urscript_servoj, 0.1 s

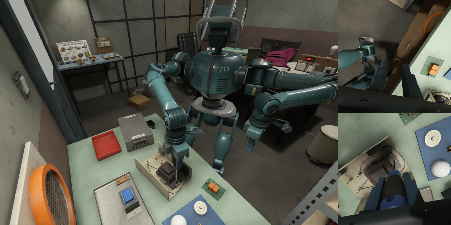R joints 103 -2 -114 50 -64 80 85, 569 6 164, 0 1 -100, 62 79 1, 32. L joints 117 62 -115 124 -80 83 133, 369 253 172, -1 0 -100, 97 -26 -1, 26. Torso joints 374. Base. Camera 925 177 662, -73 -40 -56, -46 89 -3
servoj([1.7985, -0.0308, -1.9863, 0.8702, -1.1083, 1.4010, 1.4808]) # right
rq_move(180) # right
servoj([2.0379, 1.0878, -2.0013, 2.1587, -1.3931, 1.4510, 2.3224]) # left
rq_move(195) # left
set_torso([0.374])
set_base([0.000, 0.000, 0.0000])

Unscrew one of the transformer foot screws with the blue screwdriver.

servoj([1.7757, -0.0140, -1.9411, 0.8877, -1.1657, 1.4091, 0.9839]) # right
rq_move(255) # right
servoj([2.0378, 1.0866, -2.0008, 2.1564, -1.3918, 1.4517, 2.3212]) # left
set_base([0.000, 0.000, 0.0001])
